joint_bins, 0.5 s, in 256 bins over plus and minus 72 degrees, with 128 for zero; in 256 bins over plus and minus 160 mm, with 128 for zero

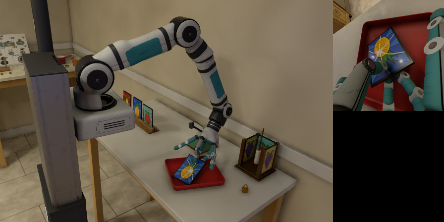R joints 7 61 91 -18 68 -12, 445 -120 918, -64 -21 -74, 70 22 -67, 7, tips 0 -9 146, 100 -33 140, 8 10 149, -7 10 148, -89 -29 145. Torso joints 845. Base. Camera -176 -884 1591, 47 78 -42, 87 -50 4

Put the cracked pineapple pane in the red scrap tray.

130 124 136 131 103 126 54 128 114 128 134 126 122 135 137 126 120 137 127 116 124 121 128 128 128 128
